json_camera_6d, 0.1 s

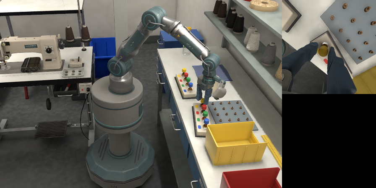R 358 45 1623, 0 83 56, 61 44 -65, 34. Camera 1025, 0 -83 -56
{"arm": {"position": [0.358, 0.045, 1.623], "rotation": [0.789, -0.341, 0.511, 0.614, 0.443, -0.653], "gripper": 0.034}}

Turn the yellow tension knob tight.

{"arm": {"position": [0.362, 0.041, 1.628], "rotation": [0.377, -0.516, 0.769, 0.926, 0.213, -0.311], "gripper": 0.034}}
